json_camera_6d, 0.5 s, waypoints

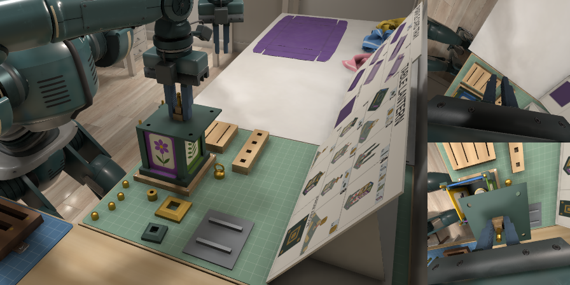R -66 -61 732, 3 82 57, 91 21 -36, 21. L 20 -249 986, 3 82 57, 100 -3 0, 11. Base. Camera 563, -3 -82 -57
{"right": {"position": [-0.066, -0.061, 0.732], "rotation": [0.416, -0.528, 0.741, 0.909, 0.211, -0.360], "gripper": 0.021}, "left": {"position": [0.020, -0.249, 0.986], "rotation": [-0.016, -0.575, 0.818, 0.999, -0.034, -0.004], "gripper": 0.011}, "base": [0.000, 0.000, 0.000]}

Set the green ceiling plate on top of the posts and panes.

{"right": {"position": [-0.095, -0.088, 0.788], "rotation": [0.415, -0.531, 0.739, 0.909, 0.213, -0.358], "gripper": 0.012}, "left": {"position": [0.020, -0.249, 0.986], "rotation": [-0.016, -0.574, 0.819, 0.999, -0.035, -0.004], "gripper": 0.011}, "base": [0.000, 0.000, 0.000]}
